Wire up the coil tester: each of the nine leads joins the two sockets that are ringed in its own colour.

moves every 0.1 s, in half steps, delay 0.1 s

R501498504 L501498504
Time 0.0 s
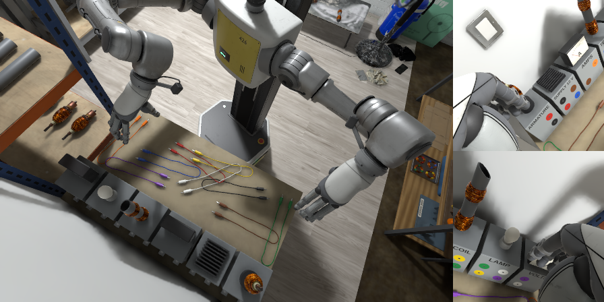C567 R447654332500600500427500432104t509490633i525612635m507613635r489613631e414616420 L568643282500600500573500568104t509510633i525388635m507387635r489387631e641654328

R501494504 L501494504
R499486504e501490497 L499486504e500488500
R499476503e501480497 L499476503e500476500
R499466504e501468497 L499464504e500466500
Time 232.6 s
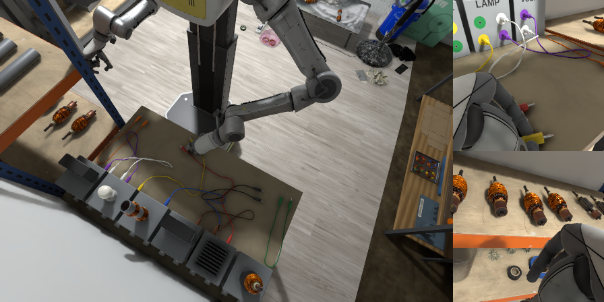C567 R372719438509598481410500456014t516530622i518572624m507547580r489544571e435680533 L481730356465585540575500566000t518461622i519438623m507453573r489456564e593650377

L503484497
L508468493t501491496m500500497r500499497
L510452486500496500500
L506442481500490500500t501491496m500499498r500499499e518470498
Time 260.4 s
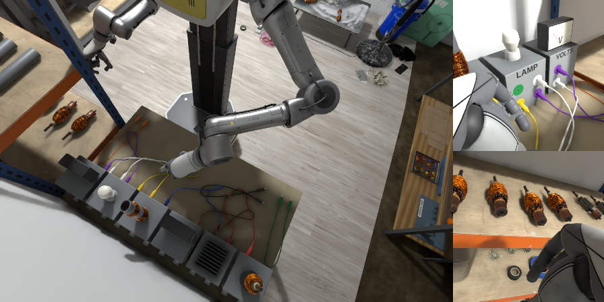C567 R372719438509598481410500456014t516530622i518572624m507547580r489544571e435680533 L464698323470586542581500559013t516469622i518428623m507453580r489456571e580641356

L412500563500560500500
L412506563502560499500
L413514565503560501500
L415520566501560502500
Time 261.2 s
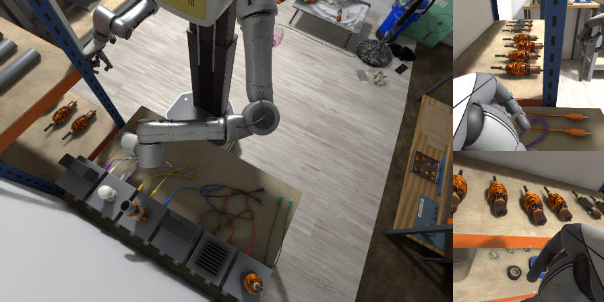C567 R372719438509598481410500456014t516530622i518572624m507547580r489544571e436680533 L431705349511585551598500479013t516469622i518428623m507453580r489456571e536647340

L425534565500554500500
L442538557500544500500
L460542548500532500500
L482540534498518501500
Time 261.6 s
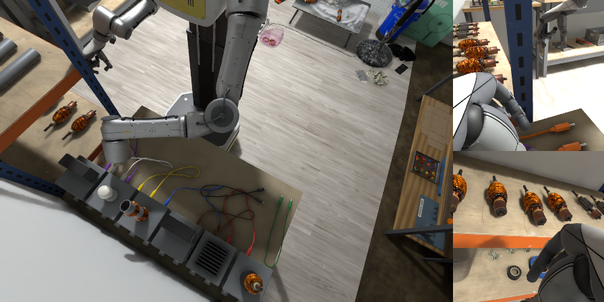C567 R371719438509598481410500456014t516530622i518572624m507547580r489544571e436680533 L418713361529584545585500447013t516469622i518428623m507453580r489456571e508651343

L498532520498508501500
L505518509
hold
hold
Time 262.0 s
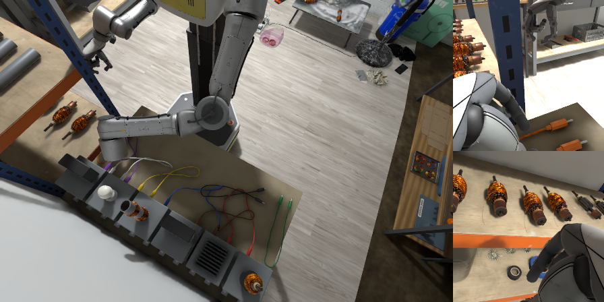C567 R372719438509598481410500456014t516530622i518572624m507547580r489544571e436680533 L417719365531585543581500442013t516469622i518428623m507453580r489456571e501653347

hold
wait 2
L504498501
hold
hold
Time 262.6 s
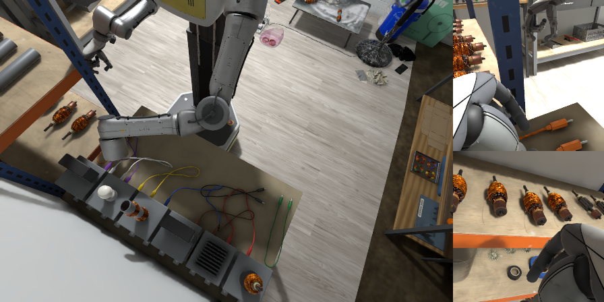C567 R371719438509598481410500456014t516530622i518572624m507547580r489544571e436680533 L417719365531585543581500442013t516469622i518428623m507453580r489456571e501653347

hold
L510502509t501497500i500503500
L518506521501500504500t501496500i500504500
L529510534504498505500i500504500e540516500
L534514543505496507500t500497499i500503499e548520504
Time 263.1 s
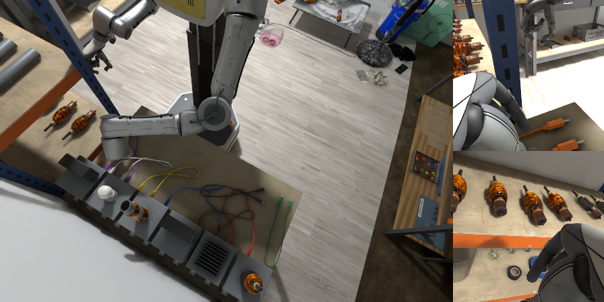C567 R371719438509598481410500456014t516530622i518572624m507547580r489544571e436680533 L419720367530585543581501442009t517467622i518430623m507453580r489456571e504654347

L534520543505498507500t501491497i502508497m500500497r500500498
L528526537505498507500t500499500i500501500m499500500r500500501
L517528524t500496499i500504499m500500499r500500499
L508528512t499505502i499497502m500500502r500500501
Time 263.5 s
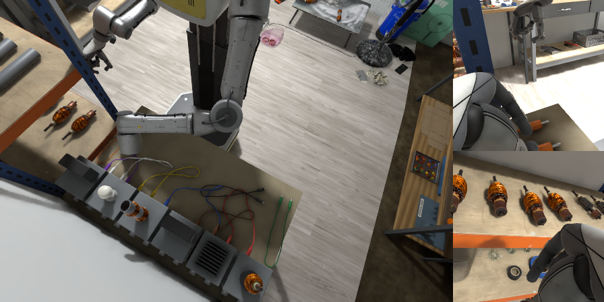C567 R372719438509598481410500456014t516530622i518572624m507547580r489544571e436680533 L425724375526585546582506443000t518461620i519436622m507453578r489456570e513659349

L504526505m500500501
L503522501
L501512502
hold
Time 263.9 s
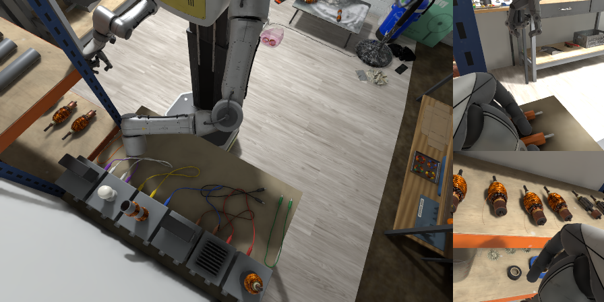C567 R371719438509598481410500456014t516530622i518572624m507547580r489544571e436680533 L426729376525585547582507444006t517465622i518434623m507453580r489456571e513662351

hold
hold
Lt500499500i500501500
Lt501496500i501504500
hold
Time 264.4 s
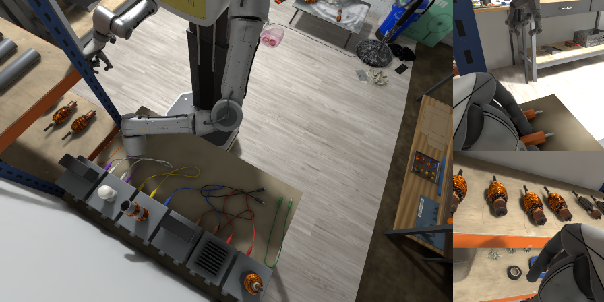C567 R372719438509598481410500456014t516530622i518572624m507547580r489544571e436680533 L426730376525585547582507444006t517465622i519434624m507453580r489456571e513662351

Li500505500
Lt501496500i500502500
Lt500497499i500504498
Lt501489496i502512494m500500497r500500497
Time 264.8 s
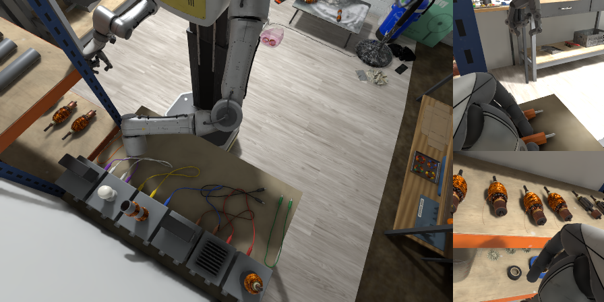C567 R371719438509598481410500456014t516530622i518572624m507547580r489544571e436680533 L426730376525585547582507444001t518462622i519437624m507453580r489456571e513662351

Lt502481492i504519488
Lt502480491i504519488m500500496r500500497
Lt502479492i504519489m500500497r500500497
Lt502479492m500500497r500500497
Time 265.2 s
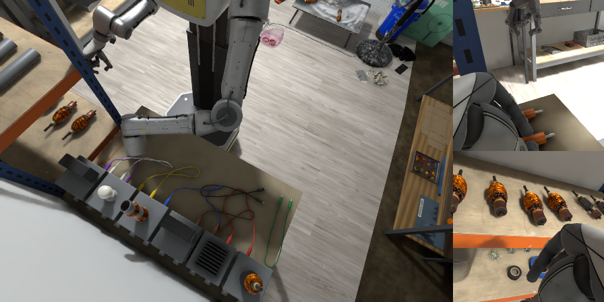C567 R371719438509598481410500456014t516530622i518572624m507547580r489544571e436680533 L426730376525585547582507444000t518461621i519440622m507453576r489456568e513662351

Lt501484494i502514493m500500497r500500497
Lt501484493m500500497r500499497
L500500500t502481492i504518490m500500497r500499497
L494498489t502480491i504519489m500500497r500499497
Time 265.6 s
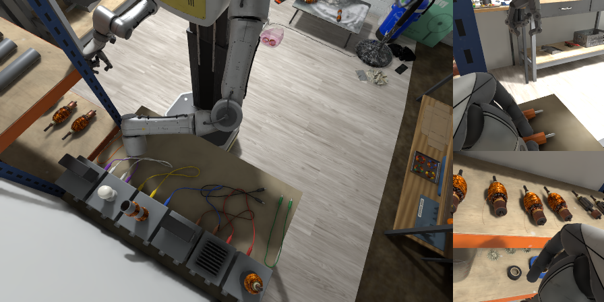C567 R371719438509598481410500456014t516530622i518572624m507547580r489544571e436680533 L426730376525585547582507444000t518461622i519439623m507453572r489456564e513662351

L485492476t502480491m500500497r500499497
L475482464t502480491m500499497
L473470459t501485494i503514493r500499498
L482464468497498499500t500490496i501509496m500499498r500499499
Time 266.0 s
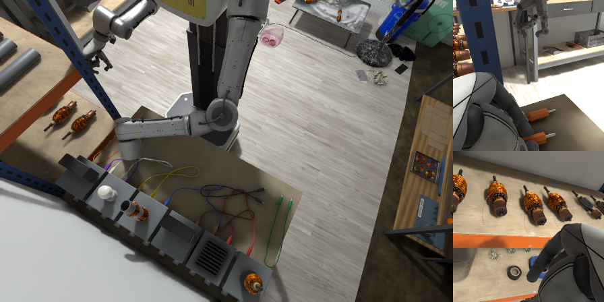C567 R371719438509598481410500456014t516530622i518572624m507547580r489544571e436680533 L422728371525585547582507444000t518461622i520439623m507452569r489455561e509660351

L498460477497496497500t500492497i500507497m500499499r500499499
L526456482497486497500t500491497
L550452480499476498500t501491496
L581450478499462498500t500490496i501509495e636484477
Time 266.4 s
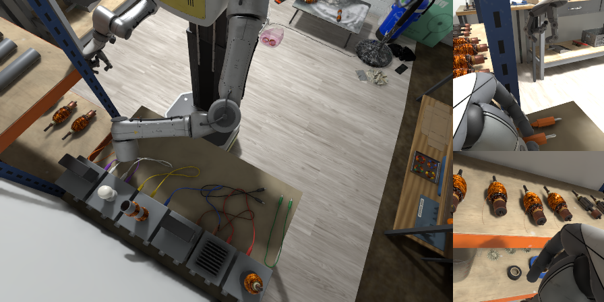C567 R371719438509598481410500456014t516530622i518572624m507547580r489544571e436680533 L423720366524585547586504449000t518461622i519439623m507451567r489453560e510656347

L605450478499454498500t501487495i502513493r500500501e666478488
L620448479501448497500t501485494i502515492e683472503
L626448479501446497500t501483493i503516491e681464521
L626448479501444497500t502481492i504518490e678452535
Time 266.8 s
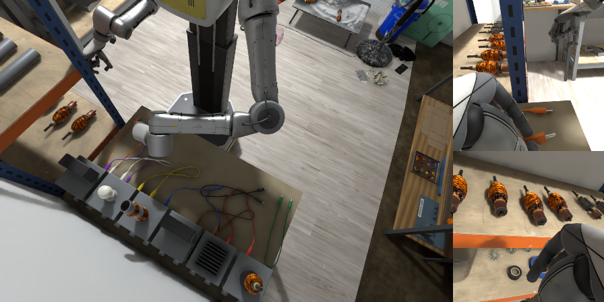C567 R372719438509598481410500456014t516530622i518572624m507547580r489544571e436680533 L443709361509585551598503479000t518461622i519439623m507451567r489453560e542652344

L624448479501444497500t502479491i504520488
L621444476504444499500t502479491
L617438471504442501500t502479490
L608428464504442505500t502479490
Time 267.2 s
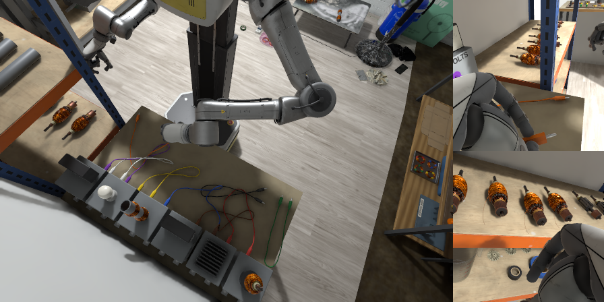C567 R372719438509598481410500456014t516530622i518572624m507547580r489544571e435680533 L467698355489585551598501519000t518461622i520440623m507451567r489453560e577640353

L595418458501442510500t502479490
L582410450500442513500t502479490
L572406447498444513500t502479490
L563410450498448513500t502479490
